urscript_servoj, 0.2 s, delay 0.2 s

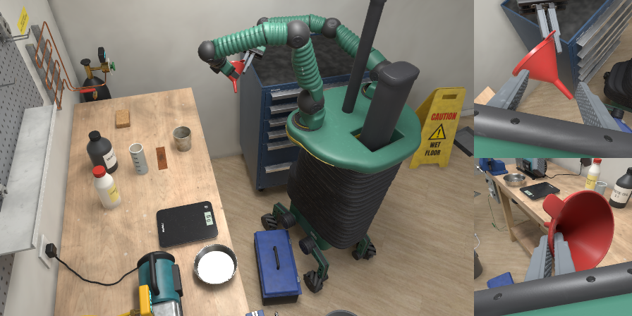R joints -7 70 68 55 5 68 78, 419 307 262, -51 75 -41, 73 64 26, 7. L joints 75 12 15 98 38 92 32, 359 405 334, 42 -57 -71, -91 -25 -34, 70. Torso joints 669. Base. Camera -807 1045 1211, 59 -34 -73, -50 -87 0
servoj([-0.1141, 1.2193, 1.1809, 0.9526, 0.0916, 1.1914, 1.3552]) # right
rq_move(238) # right
servoj([1.3168, 0.2011, 0.2653, 1.7017, 0.6555, 1.6053, 0.5584]) # left
rq_move(92) # left
set_torso([0.669])
set_base([0.000, 0.000, 0.0000])

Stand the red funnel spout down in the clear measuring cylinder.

servoj([-0.2653, 1.1414, 1.0829, 0.8320, -0.0558, 1.2177, 1.2984]) # right
rq_move(255) # right
servoj([1.2209, 0.1705, 0.3020, 1.6082, 0.4699, 1.5409, 0.5378]) # left
set_base([0.000, 0.000, 0.0001])
